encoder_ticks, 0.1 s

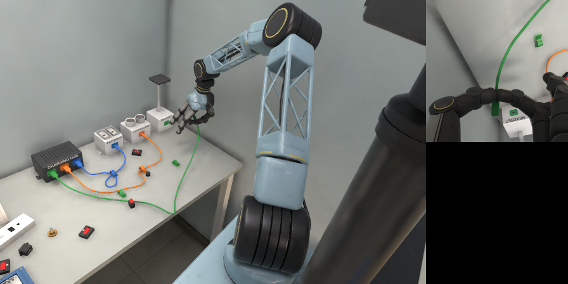R joints 63 49 33 89 -33 44 -81, 652 -509 146, 12 -6 -99, 46 89 1, 0, tips 0 -13 158, 30 94 177, 0 8 161, -30 107 171. Torso joints 538. Base. Camera -37 425 879, 43 -69 -58, -79 -60 12
2767,2606,2426,3061,1674,2547,1127,0,0,-13,158,30,94,177,0,8,161,-30,107,171,538,0,0,2048

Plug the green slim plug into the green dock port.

2743,2675,2442,2976,1658,2606,1036,0,0,2,148,30,94,177,0,-16,144,-30,108,170,538,0,0,2048
